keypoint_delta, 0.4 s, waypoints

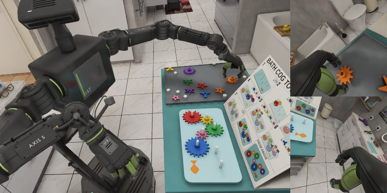R -133 556 335, -1 100 0, 82 1 -58, 45, tips 15 17 124, 24 76 125, 7 77 125, -10 40 66, -22 39 59. L 387 693 928, 0 100 0, -99 0 12, 57, tips 15 -11 124, 24 -83 126, 7 -83 125, -10 -40 66, -21 -39 60. Base. Camera 738, -8 64 76, 99 12 0

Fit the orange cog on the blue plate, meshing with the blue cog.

R500500500497500502504500497t500499499i500500500m500501500r500500500l500500500 L502514500536500496462500504t500481500i500522500m500521500r500500500l500500500 B500500500
